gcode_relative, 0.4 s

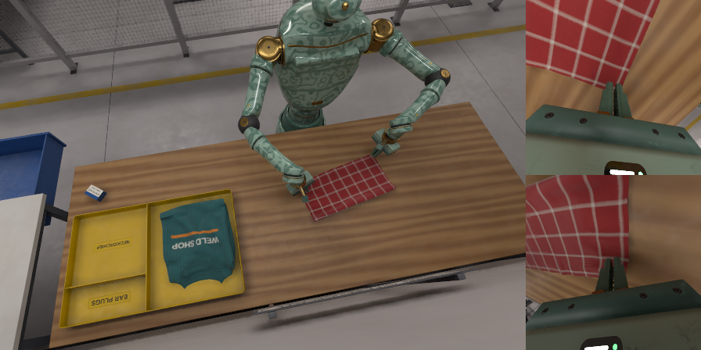R 594 -172 40, 1 35 -94, 32 -89 -32, 4. L 489 188 64, 3 -14 -99, -95 -32 2, 4. Base. Camera 991 -414 1137, -42 6 -91, 18 98 -3

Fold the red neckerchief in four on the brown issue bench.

T1 G91 G1 X3.2 Y20.9 Z25.2 A-4.6 B1.0 C-4.5 S12.0
T2 G91 G1 X-7.1 Y-23.4 Z11.6 A3.0 B1.5 C14.7 S12.1
